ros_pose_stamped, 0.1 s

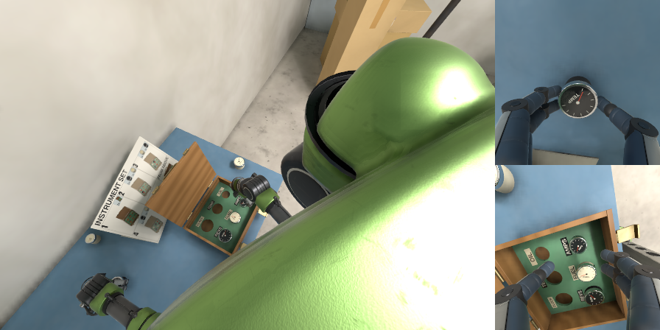R 304 -224 145, 0 0 -100, -99 -13 0, 68, tips 0 -43 146, 12 42 147, -12 42 147. L 413 400 44, 0 0 -100, 73 69 0, 47, tips 0 34 145, 12 -31 146, -12 -30 146. Base. Head -43 62. Camera 78 -44 1003, 34 -32 -88, -69 -73 0
right_pose: {position: {x: 0.3038, y: -0.2242, z: 0.1453}, orientation: {x: 0.753, y: -0.658, z: 0.000, w: 0.001}}
right_gripper: {position: 0.0682}
right_thumb: {thumb_x: 0.0000, thumb_y: -0.0431, thumb_z: 0.1456}
right_index: {index_x: 0.0115, index_y: 0.0420, index_z: 0.1466}
right_middle: {middle_x: -0.0115, middle_y: 0.0424, middle_z: 0.1470}
left_pose: {position: {x: 0.4131, y: 0.3995, z: 0.0437}, orientation: {x: 0.395, y: 0.919, z: 0.000, w: 0.001}}
left_gripper: {position: 0.0471}
left_thumb: {thumb_x: 0.0000, thumb_y: 0.0340, thumb_z: 0.1445}
left_index: {index_x: 0.0115, index_y: -0.0306, index_z: 0.1464}
left_middle: {middle_x: -0.0115, middle_y: -0.0298, middle_z: 0.1461}
base: {forward: 0.0000, left: 0.0000, turn_left: 0.000}
head: {pan: -0.755, tilt: 1.084}

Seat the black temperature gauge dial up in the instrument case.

right_pose: {position: {x: 0.3037, y: -0.2243, z: 0.1453}, orientation: {x: 0.753, y: -0.658, z: 0.000, w: 0.001}}
right_gripper: {position: 0.0686}
right_thumb: {thumb_x: 0.0000, thumb_y: -0.0440, thumb_z: 0.1459}
right_index: {index_x: 0.0115, index_y: 0.0416, index_z: 0.1471}
right_middle: {middle_x: -0.0115, middle_y: 0.0429, middle_z: 0.1469}
left_pose: {position: {x: 0.4130, y: 0.3990, z: 0.0521}, orientation: {x: 0.395, y: 0.919, z: 0.000, w: 0.001}}
left_gripper: {position: 0.0325}
left_thumb: {thumb_x: 0.0000, thumb_y: 0.0082, thumb_z: 0.1366}
left_index: {index_x: 0.0115, index_y: -0.0068, index_z: 0.1396}
left_middle: {middle_x: -0.0115, middle_y: -0.0079, middle_z: 0.1401}
